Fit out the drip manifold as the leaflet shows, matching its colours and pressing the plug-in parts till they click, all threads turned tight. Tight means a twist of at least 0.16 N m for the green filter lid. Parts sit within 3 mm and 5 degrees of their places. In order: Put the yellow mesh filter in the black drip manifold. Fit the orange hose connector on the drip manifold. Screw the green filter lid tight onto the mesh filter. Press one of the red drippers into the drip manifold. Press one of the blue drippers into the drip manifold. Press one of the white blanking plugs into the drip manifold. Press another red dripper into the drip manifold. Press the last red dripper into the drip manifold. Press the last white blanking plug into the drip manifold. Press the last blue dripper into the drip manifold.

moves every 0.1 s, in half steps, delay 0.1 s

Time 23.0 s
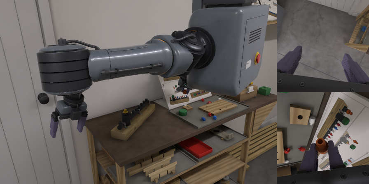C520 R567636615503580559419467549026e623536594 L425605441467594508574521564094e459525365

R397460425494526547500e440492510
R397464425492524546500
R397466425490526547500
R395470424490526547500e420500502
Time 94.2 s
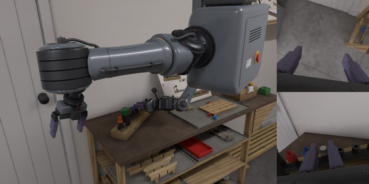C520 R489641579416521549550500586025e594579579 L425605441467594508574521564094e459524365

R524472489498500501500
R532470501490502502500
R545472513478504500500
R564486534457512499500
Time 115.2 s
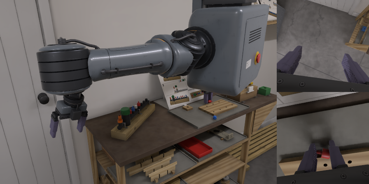C520 R615662627500600500585500553030e647540585 L425605441467594508574521564094e459524365

R496422508
R493412511
R487430518
R481464524
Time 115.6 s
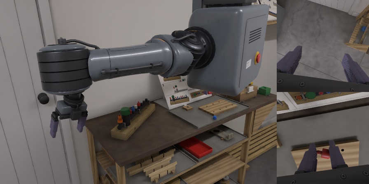C520 R613645630499600501585500553030e653535582 L425605441467594508574521564094e459524365

R484520521
R489566515
R494574507
R497558503
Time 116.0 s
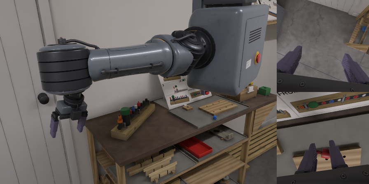C520 R610654633500600500585500553030e645539586 L425605441467594508574521564094e459524365

R499542503
R500532500
R500528500
R502526499
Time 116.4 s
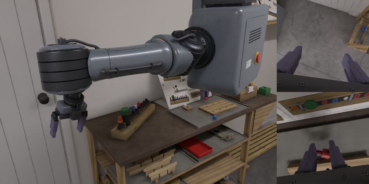C520 R610663633500600500585500553030e641543587 L425605441467594508574521564094e459524365

R500524500
R500520500
hold
R500502500
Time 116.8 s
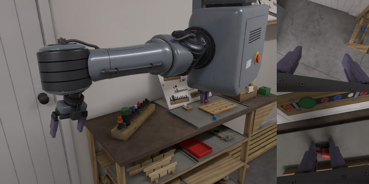C520 R610667633500600500585500553030e639545588 L425605441467594508574521564094e459524365

R500500500
hold
R500500500500500500516
hold
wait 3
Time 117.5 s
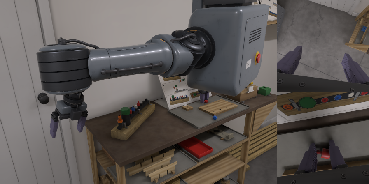C520 R610667634500600500585500553040e639545588 L425605441467594508574521564094e459524365

hold
hold
hold
R500490500
R500478500500502500489
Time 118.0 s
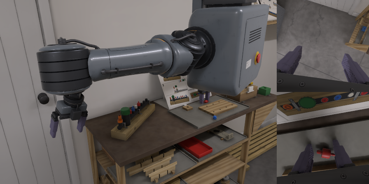C520 R610666633500600500585500553046e639544588 L425605441467594508574521564094e459524365

R498472501499514503500
R500472500498530505500
R500476500495554508500
R499480498494576513500
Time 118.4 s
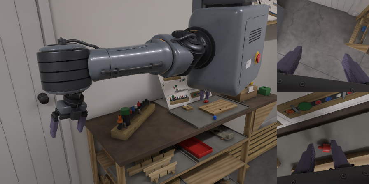C520 R610659634494600499597506523035e643542586 L425605441467594508574521564094e459524365

R503482497490592514500
R505482496487598516500
R506482498482600515500
R507482497478600515500
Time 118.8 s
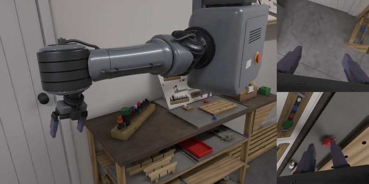C520 R611655633481598497586515451035e650539583 L425605441467594508574521564094e459524365

R509482496475600514500
R507484495473598512500
R509490495473588512500
R509498496474574510500
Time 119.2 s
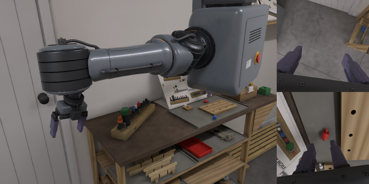C520 R613653632470595495539507408035e654537580 L425605441467594508574521564094e459524365

R507510497483548506500
R500518500493522503500
R499514498496508501500
hold
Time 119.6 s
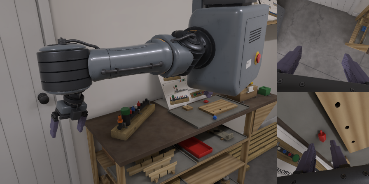C520 R613655632466594494516500401035e654538580 L425605441467594508574521564094e459524365

hold
hold
R503510501
R504522500500502500500
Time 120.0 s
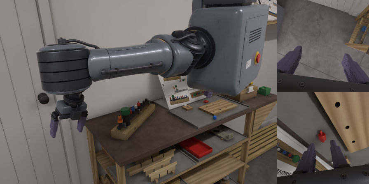C520 R614657632466594494516500401035e654538581 L425605441467594508574521564094e459524365

R502534499
R502542499501502497500
R500536500
R500526500
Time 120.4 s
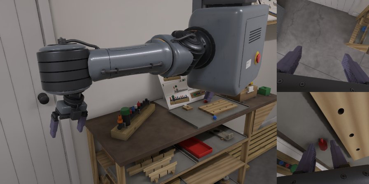C520 R614664632467594495515500401035e650543582 L425605441467594508574521564094e459524365

R500514500
hold
hold
R501498502500500500474
hold
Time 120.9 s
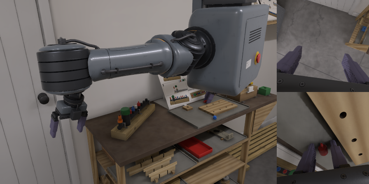C520 R614666631467594495515500401035e649544582 L425605441467594508574521564094e459524365

hold
hold
hold
hold
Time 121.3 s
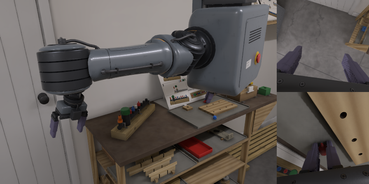C520 R614665632467594495515500401019e649544582 L425605441467594508574521564094e459524365

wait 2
R500488500
R497474499
R493460498501498502500
R481452494504492505500
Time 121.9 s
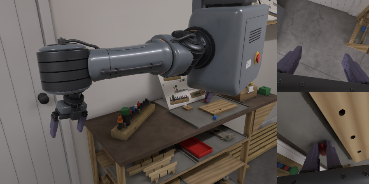C520 R613660631466594495515501401019e652541581 L425605441467594508574521564094e459524365

R450448487514476510500
R421448476525458516500
R401452471536446521500
R395458471542440521500
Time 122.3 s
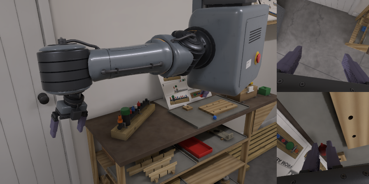C520 R598649627457590501541521411019e658534578 L425605441467594508574521564094e459524365

R393462470548438520500
R393466470552440519500
R393468470553442516500
R390470469555444516500
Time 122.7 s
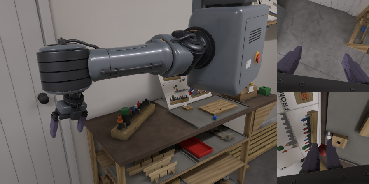C520 R577642621444583510567551446019e658534578 L425605441467594508574521564094e459524365

R390474469559446514500
R392476468562450511500
R390476469564452510500
R390476469565454508500
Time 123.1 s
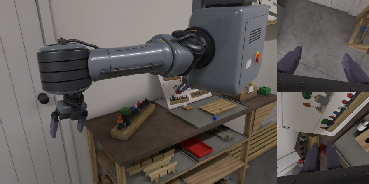C520 R553636615432570520572569503019e653539581 L425605441467594508574521564094e459524365

R390478469569456506500e452536525
R390480469570460504500e445544523
R391482471572464503500e438550521
R393490465573466500500
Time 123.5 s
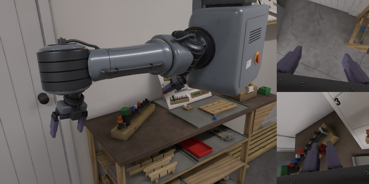C520 R529632608421555528560555558019e641548586 L425605441467594508574521564094e458524366

R392490468577468499500
R394498467574474498500
R405512469557482498500
R422524474540488498500
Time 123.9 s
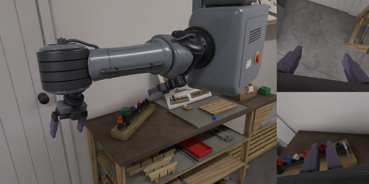C520 R503631600414537536542509590019e623562588 L425605441467594508574521564094e458524366

R454530485523494498500
R483528494
R498518501
hold
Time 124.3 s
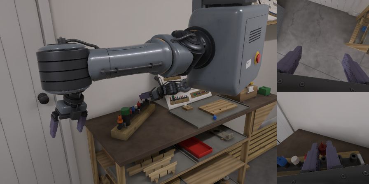C520 R497637598414534538540500592019e616568586 L425605441467594508574521564094e459524365

hold
hold
R500504494501498502500
R498512488
R496520491e486510497
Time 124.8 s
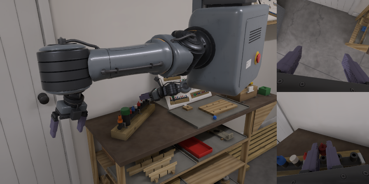C520 R496638597413533537539500592019e615569586 L425605441467594508574521564094e459524365

R499522496e486510497
R500520500e490510495
R502520499
R502518499
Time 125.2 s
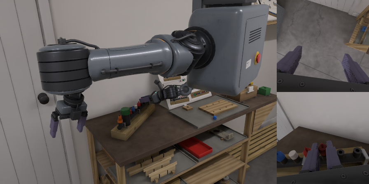C520 R496642597413533537539500592019e613571585 L425605441467594508574521564094e459524365

R504518499
R506522498
R505526496
R505526496
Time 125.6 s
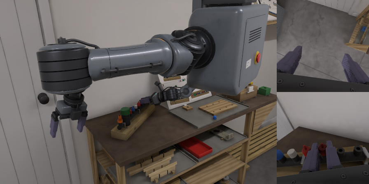C520 R496643597412531537539500592019e613572584 L425605441467594508574521564094e459524365

R505524496498500494500
R503514497
R499504498
R499502498
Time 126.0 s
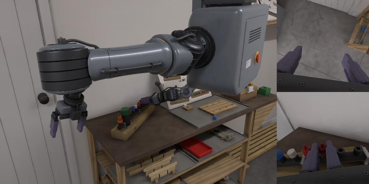C520 R496643597413532537539500592019e613572584 L425605441467594508574521564094e459524365

hold
hold
R500502500499500498510
R500502500499500498509
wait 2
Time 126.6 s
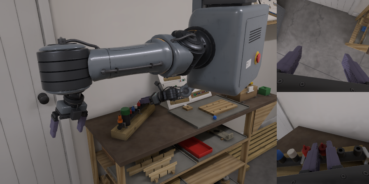C520 R496643597413532537539500592019e613572584 L425605441467594508574521564094e459524365

hold
hold
R500498500
hold
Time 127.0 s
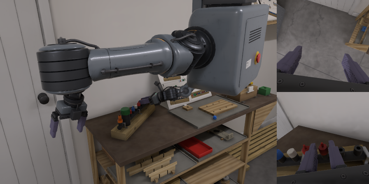C520 R496643597413533537539500592028e613572585 L425605441467594508574521564094e459524365

hold
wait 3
R506490498
R513480495500500500516
R517472494
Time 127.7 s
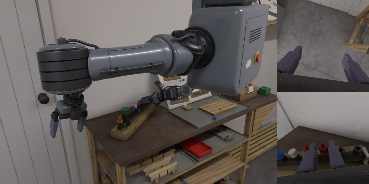C520 R498641596413533537539500592028e615570585 L425605441467594508574521564094e459524365

R521468492497500499500
R535466497492502495500
R553470506481504488500
R577482518464510479500
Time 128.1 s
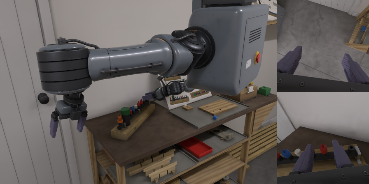C520 R507634596417543535542508590044e624562587 L425605441467594508574521564094e459524365

R596494528453518471500
R608506536451522465500
R612514541449526461500
R614520542450530459500
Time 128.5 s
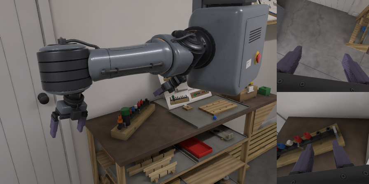C520 R528634603434570528558524577044e640546587 L425605441467594508574521564094e459524365

R613524545454534457500
R613532545456536457500
R611534546460538455500
R611540544463540454500e465500515
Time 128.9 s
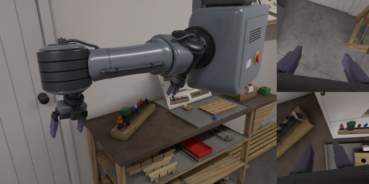C520 R552640612465593515583523550044e641542587 L425605441467594508574521564094e459524365

R604546542468540454500e450504521
R588554535476536458500e441516520
R568556528483528466500e444526515
R537552514490516480500
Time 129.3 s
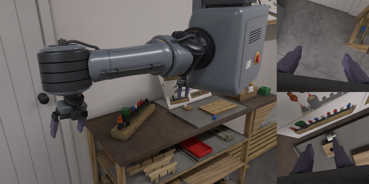C520 R571651620496600501597504524044e631544591 L425605441467594508574521564094e459524365

R515538505
R504520500
R500508500501500497500
hold
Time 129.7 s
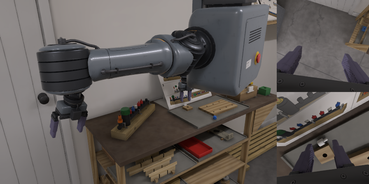C520 R573657621500600500598500522044e628547591 L425605441467594508574521564094e459524365

R498500501500500500500
hold
R500510500
R500520500
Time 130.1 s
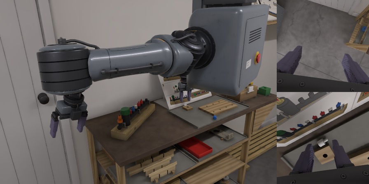C520 R573657621500600500598500521044e627547591 L425605441467594508574521564094e459524365

R500532500500498500500
R500540500
R499536498
R500526500500500500500
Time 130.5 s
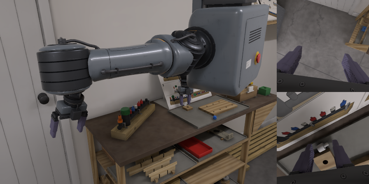C520 R573666621500600500597500522044e625551591 L425605441467594508574521564094e459524365

hold
R498504501
hold
R500500500500500500477
hold
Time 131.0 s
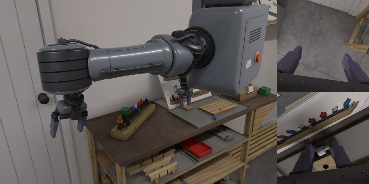C520 R573667621500600500597500522044e624552591 L425605441467594508574521564094e459524365

hold
hold
hold
hold
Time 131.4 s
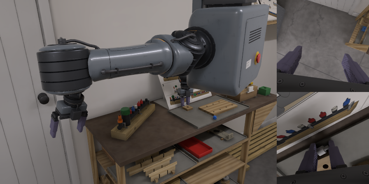C520 R573667621500600500597500522028e624552591 L425605441467594508574521564094e459524365

R500500500500500500492
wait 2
R500492500
R499482503
R499468513
R500458528
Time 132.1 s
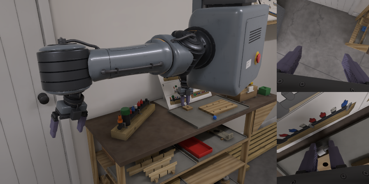C520 R573662623500600500597500522028e625550591 L425605441467594508574521564094e459524365

R504448545
R507442559
R518440564
R530448557
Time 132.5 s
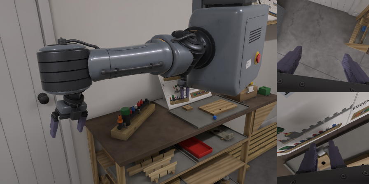C520 R575651634500600500597500522028e624546592 L425605441467594508574521564094e459524365

R547480517
R556516473
R551542449
R536546448
